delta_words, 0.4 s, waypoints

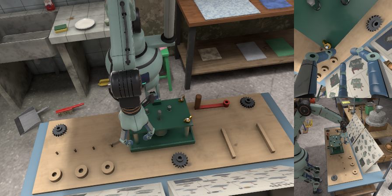R -85 643 414, 0 100 0, 32 0 -95, 44, tips 0 -29 147, 26 15 147, -26 15 146. Base. Camera 795, -6 74 67, 100 8 0

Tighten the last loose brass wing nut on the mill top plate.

R left 17 down 1 away 30 tipaway 0 close 1t500501500i500500500m500500500 B500500500
